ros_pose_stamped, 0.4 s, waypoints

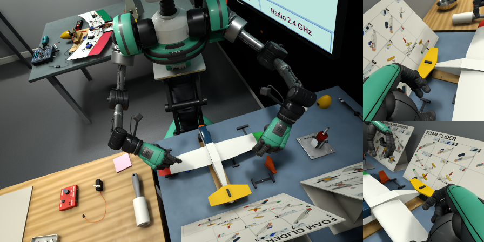R 557 -90 149, -16 54 -83, 78 58 23, 39, tips 15 10 124, 15 84 125, 6 44 74, -10 41 65, -21 39 59. L 589 233 172, -16 -21 -96, -78 62 0, 30, tips 15 -24 125, 24 -69 126, 6 -69 125, -10 -40 66, -21 -39 60. Base. Camera 938 -6 861, -61 -3 -79, 13 98 -14
right_pose: {position: {x: 0.5573, y: -0.0897, z: 0.1485}, orientation: {x: -0.399, y: -0.868, z: -0.223, w: 0.192}}
right_gripper: {position: 0.0393}
right_thumb: {thumb_x: 0.0147, thumb_y: 0.0095, thumb_z: 0.1243}
right_index: {index_x: 0.0149, index_y: 0.0839, index_z: 0.1253}
right_middle: {middle_x: 0.0061, middle_y: 0.0437, middle_z: 0.0739}
right_ring: {ring_x: -0.0097, ring_y: 0.0406, ring_z: 0.0655}
right_little: {little_x: -0.0212, little_y: 0.0392, little_z: 0.0593}
left_pose: {position: {x: 0.5895, y: 0.2331, z: 0.1718}, orientation: {x: 0.431, y: -0.892, z: 0.059, w: 0.119}}
left_gripper: {position: 0.0301}
left_thumb: {thumb_x: 0.0150, thumb_y: -0.0243, thumb_z: 0.1246}
left_index: {index_x: 0.0240, index_y: -0.0694, index_z: 0.1256}
left_middle: {middle_x: 0.0064, middle_y: -0.0694, middle_z: 0.1252}
left_ring: {ring_x: -0.0098, ring_y: -0.0404, ring_z: 0.0661}
left_little: {little_x: -0.0212, little_y: -0.0391, little_z: 0.0598}
base: {forward: 0.0000, left: 0.0000, turn_left: 0.000}

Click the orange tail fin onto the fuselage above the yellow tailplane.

right_pose: {position: {x: 0.5568, y: -0.0902, z: 0.1488}, orientation: {x: -0.399, y: -0.868, z: -0.224, w: 0.192}}
right_gripper: {position: 0.0389}
right_thumb: {thumb_x: 0.0149, thumb_y: 0.0100, thumb_z: 0.1242}
right_index: {index_x: 0.0150, index_y: 0.0839, index_z: 0.1251}
right_middle: {middle_x: 0.0061, middle_y: 0.0432, middle_z: 0.0733}
right_ring: {ring_x: -0.0097, ring_y: 0.0407, ring_z: 0.0650}
right_little: {little_x: -0.0209, little_y: 0.0392, little_z: 0.0593}
left_pose: {position: {x: 0.5890, y: 0.2326, z: 0.1722}, orientation: {x: 0.431, y: -0.892, z: 0.059, w: 0.119}}
left_thumb: {thumb_x: 0.0151, thumb_y: -0.0241, thumb_z: 0.1246}
left_index: {index_x: 0.0234, index_y: -0.0687, index_z: 0.1257}
left_middle: {middle_x: 0.0063, middle_y: -0.0699, middle_z: 0.1252}
left_ring: {ring_x: -0.0097, ring_y: -0.0400, ring_z: 0.0655}
left_little: {little_x: -0.0209, little_y: -0.0390, little_z: 0.0601}
base: {forward: 0.0205, left: 0.0461, turn_left: -0.166}
